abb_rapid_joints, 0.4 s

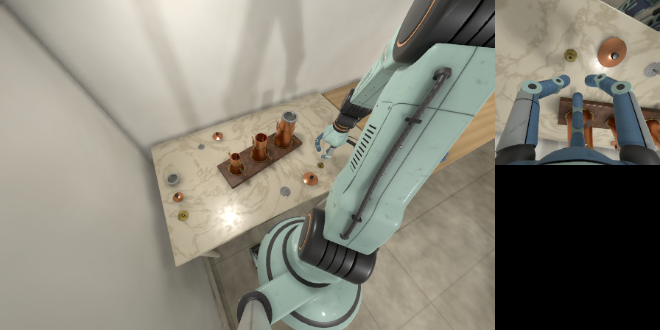R joints 48 22 122 7 33 -134, 270 -300 112, 0 1 -100, 16 99 1, 27, tips 0 -22 146, 19 11 146, -18 11 146. Torso joints 315. Base. Camera 30 181 701, 47 -22 -86, -42 -91 0
MoveAbsJ [47.6,22.2,122.2,6.6,33.2,-133.7], vmax, fine, tool0;
g_MoveTo 27.1;
Set_thumb [0.0,-21.7,146.4];
Set_index [18.7,10.9,146.3];
Set_middle [-18.3,10.8,146.1];
Set_torso [314.6];
Set_base [0.0,0.0,0.0];

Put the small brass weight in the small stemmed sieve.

MoveAbsJ [50.5,29.3,121.7,7.6,26.5,-137.8], vmax, fine, tool0;
g_MoveTo 27.4;
Set_thumb [0.0,-21.4,146.8];
Set_index [19.0,11.2,146.4];
Set_middle [-18.6,11.0,146.2];
Set_base [0.0,-0.2,0.0];
